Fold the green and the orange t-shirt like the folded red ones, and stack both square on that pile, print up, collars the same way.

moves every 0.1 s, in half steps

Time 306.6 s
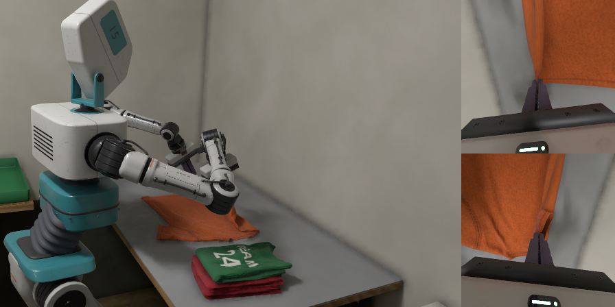C516 R508662653528593524579463550002e501623567 L473672732543587525427549453004e372601728

R476524487505498493500 L488508494505500491500
R479524488505498493500 L488508494506500490500
R479522488505500493500 L491508495506500490500
R479522488505500493500 L491510495505500491500
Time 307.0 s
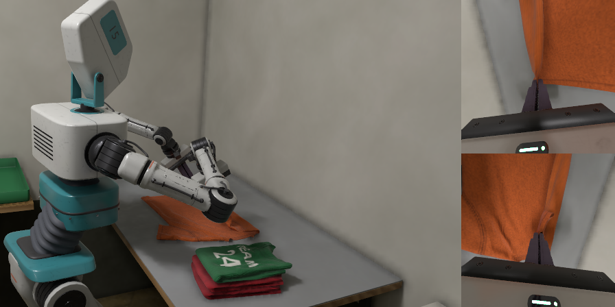C516 R503667650533590528576457548002e500627562 L471674731549582528431557455004e367603729

R481522489505500493500 L491510495505500491500
R483522488506502495500 L493510495505500491500
R483524488506502495500 L492510497505500491500
R484524490505502493500 L494510496505500491500
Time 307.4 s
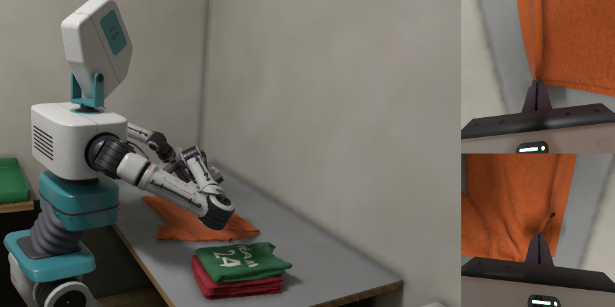C516 R499672647538587532574451545002e498631557 L469676730554578531435563457004e363606729

R485522492504502494500 L494510496504500494500
R488520493505502496500 L494510496504500494500
R489520492505502496500e487524486 L494510496504500494500
R489520492505502496500e485528487 L496510495504500494500
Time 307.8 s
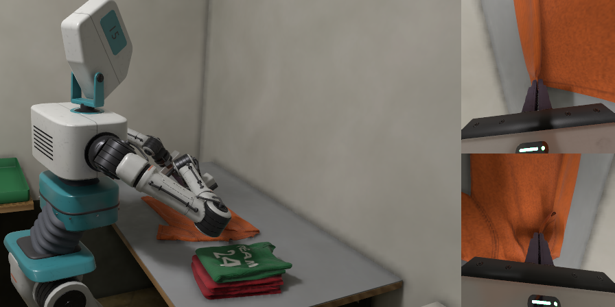C516 R496676646541584534573447543002e496635555 L468679729558574533438567459004e360608729

R494512496e489518492
hold
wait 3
L500500500
hold
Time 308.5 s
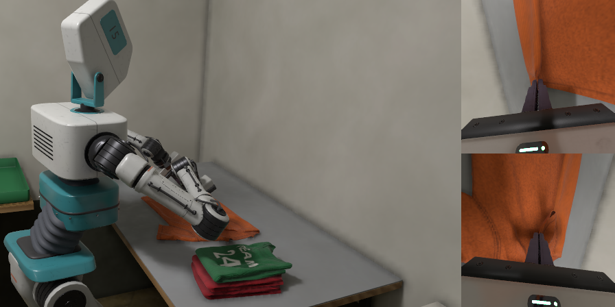C516 R496677645542584535573446542002e495637554 L468679729559574534439568459004e360609729

L497498499500500500512
L486492493
L477482489498500501513
L477468484495500504500
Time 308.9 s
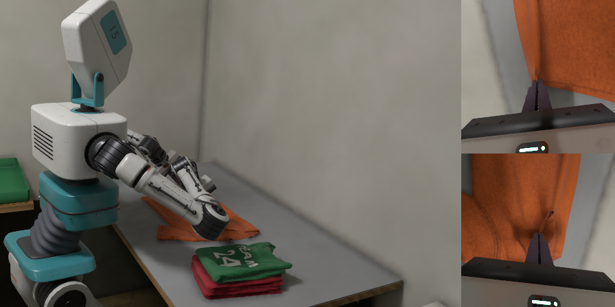C516 R496677645542584535573446542002e495637554 L465676727558574533438567459012e357608730

L486458480490502507509e491464504
L507452468485504510500
L523452456481504511493
R500502500502500499500 L537464447479504512500
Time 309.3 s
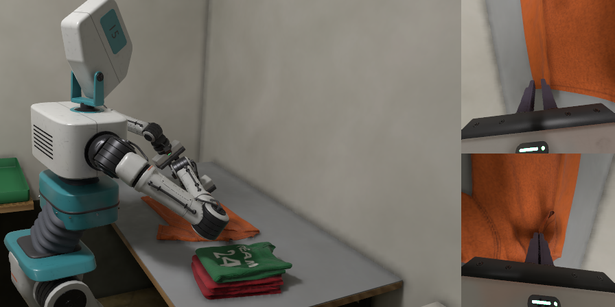C516 R496677645542584535573446542002e494637554 L467666719553582522433557453013e360601730

R500500500 L542478444480506509500
L546492443481506507500
L548500444483504506500
L552502442483504506500
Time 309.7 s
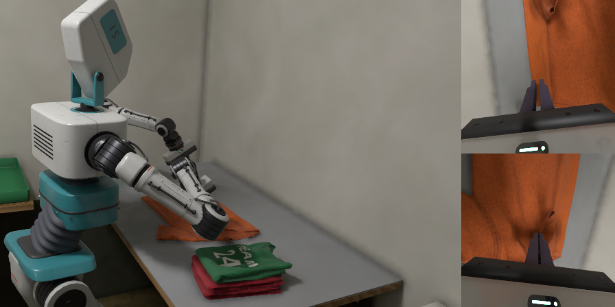C516 R496677645542583535573445541002e494637553 L477664707549587508428546448009e372600728

L556502440482506504500e561500480
L559502438482506504503
L561500438482506504497
L561500438482506504500
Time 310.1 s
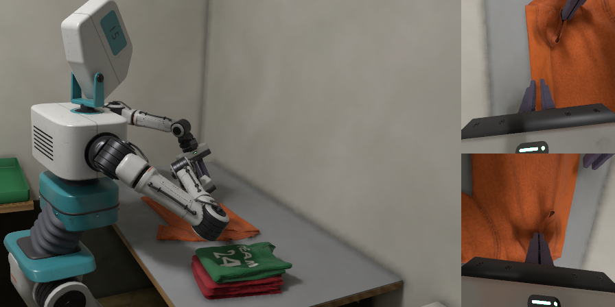C516 R496677645542583535573445541002e495637553 L490665693545589494424535446012e387601722

L559502438482504504488
L557502439482504504500
L556502440484504503500
L553502444484504503500e555508454
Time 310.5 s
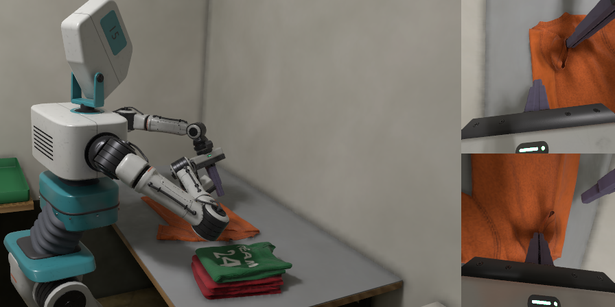C516 R496677645542583535573445541002e495637553 L503665680542589481421525445000e400604713

L547506446487504504500
L545512450488504503500
L542522453490504503500
L539530457491502504500
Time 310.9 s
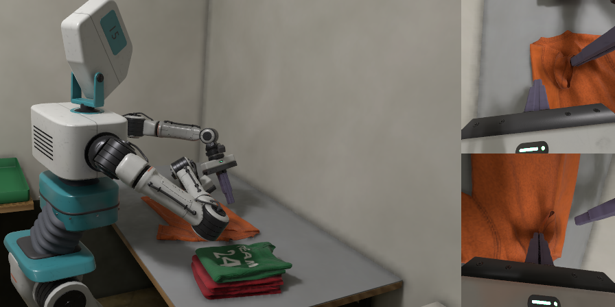C516 R496677645542583535573445541002e494637553 L513669669538588471418517445000e412607701

L536534459491502504500
L533534462493502503500
L529532468494500501500
L517520481
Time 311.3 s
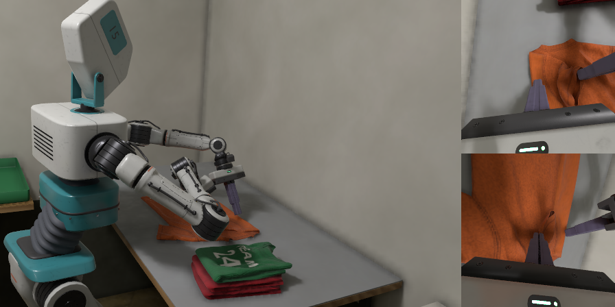C516 R496677645542583535573445541002e494637553 L519676661535587466417512445000e420611687

L506506495500500500500
hold
hold
L500502500
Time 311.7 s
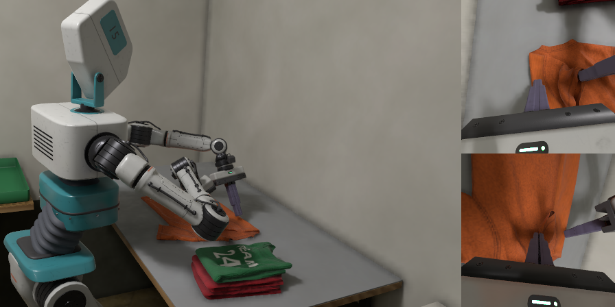C516 R496677645542583535573445541002e494637553 L519676661535587466417512446000e421611685

L501506502
L500510500
L500510500
L500510500
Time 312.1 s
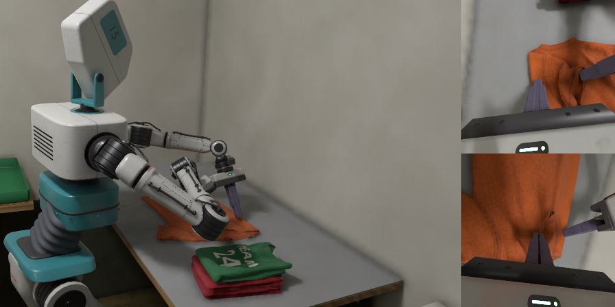C516 R496677645542583535573445541002e494637553 L519678661535587466417512446000e421612684

L500512500
L500512500
L500512500
L500512500
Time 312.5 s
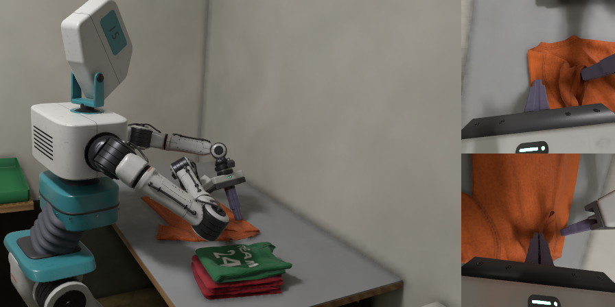C516 R496677645542583535573445541002e494637553 L519681661535587466417512446000e421613683

L500512500
L500510500
L498508501
L498508501
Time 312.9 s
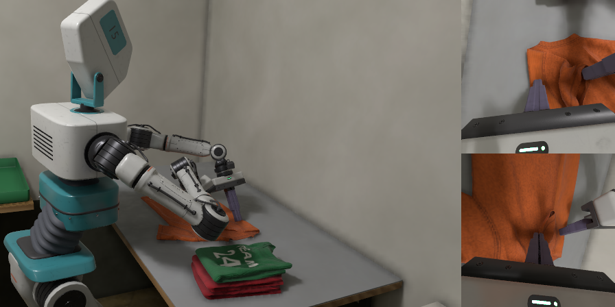C516 R496677645542583535573445541002e494637553 L519682661535587466417512446000e421614683

hold
L500500500
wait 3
L500502500
hold
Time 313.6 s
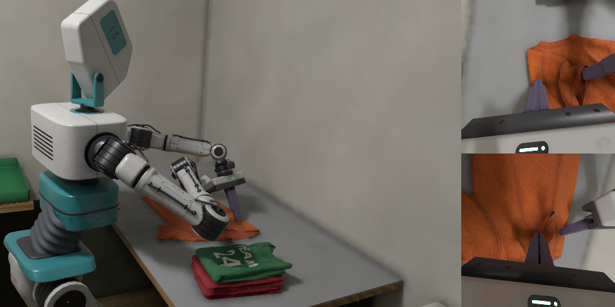C516 R496677645542583535573445541002e494637553 L519681661535587466417512446000e421614683

R497500499
R495500498502500499500
R492502497e491514495
R491504495501500497500e489518496
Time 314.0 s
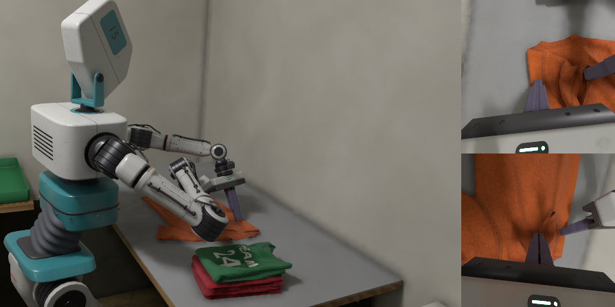C516 R495677645543583536573445541002e494638553 L519681661535587466417512446000e421614683

R491502495e490516498
R489502496502500499500e491514495
R489500496502500499500e491514495
R489502496501500497500e491514495 L500504500
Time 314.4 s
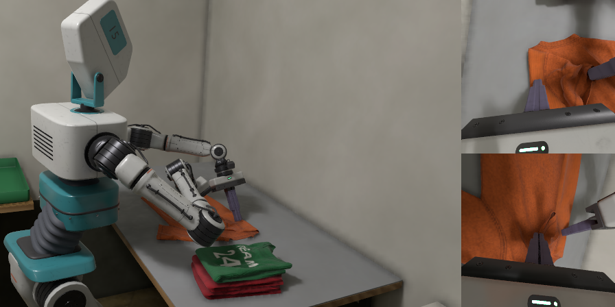C516 R493678644543582537572444541002e492642552 L519682661535587466417512446000e421614683

R491502495e491514495
R491502495502498499500e490514494
R491502495e490514494
R488502494502500499500e488512494
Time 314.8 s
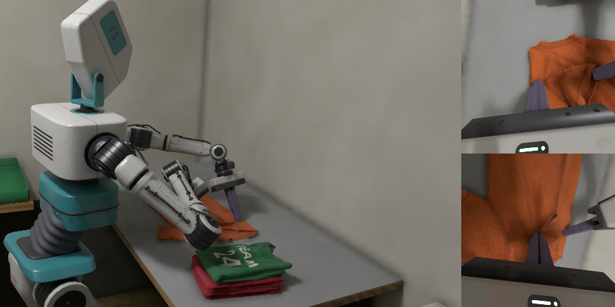C516 R491678643544581538571442540002e489645551 L519682661535587466417512446000e421614683

R489502496501500497500e489512496
R491502495501500497500e489512496
R494502496e494510496
hold
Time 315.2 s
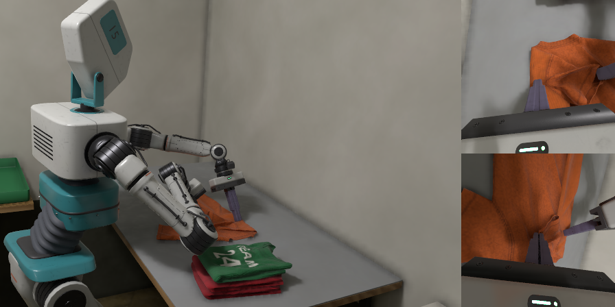C516 R489679642546580539570441540002e487647550 L519682661535587466417512446000e421614683

hold
hold
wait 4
R507500505
R516500510501500502510e494506501
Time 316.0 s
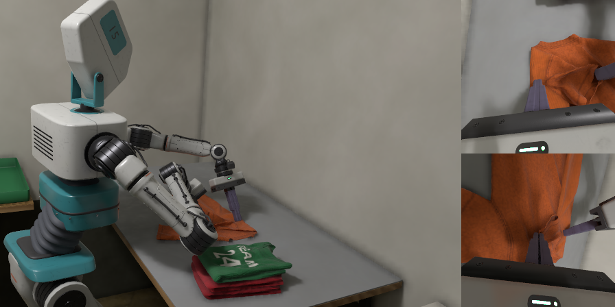C516 R490678643546580539570441540002e487647551 L519682661535587466417512446000e421614683

R513500509501500502508e489512501 L504500503
R504498503500498500513e491512500 L504498503
R497494499 L502490504
R493488495498498501505 L501480502500500500510
